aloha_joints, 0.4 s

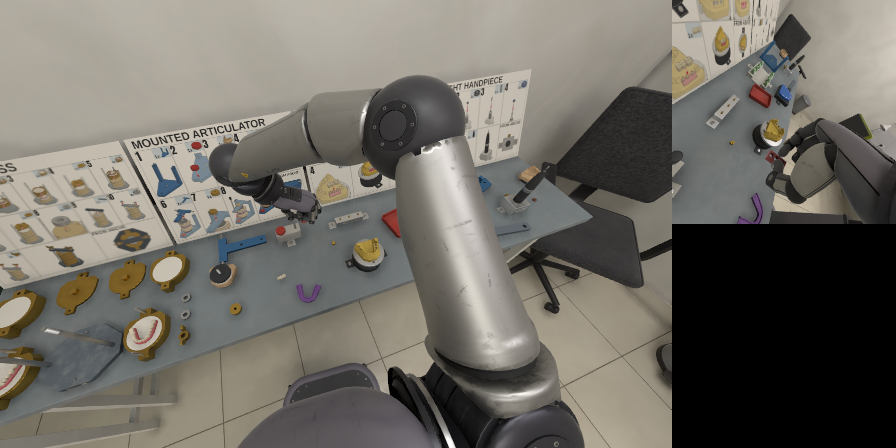R joints 130 -1 45 86 126 95 -21, 457 -28 183, 0 -2 -100, -17 -99 2, 2, tips 15 27 91, 15 47 92, 5 36 58, -8 35 52. Torso joints 752. Base. Head -14 54. Camera 122 -18 615, 57 -14 -81, -24 -97 0
[2.265, -0.023, 0.788, 1.509, 2.206, 1.653, -0.365, 0.03, 0.015, 0.027, 0.091, 0.015, 0.047, 0.092, 0.005, 0.036, 0.058, -0.008, 0.035, 0.052, 0.752, 0.000, 0.000, 0.000, -0.242, 0.942]

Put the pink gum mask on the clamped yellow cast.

[2.217, 0.065, 0.671, 1.406, 2.472, 1.719, -0.021, 0.01, 0.015, 0.029, 0.090, 0.015, 0.044, 0.091, 0.005, 0.037, 0.058, -0.008, 0.035, 0.052, 0.752, 0.000, 0.000, 0.000, -0.241, 0.941]
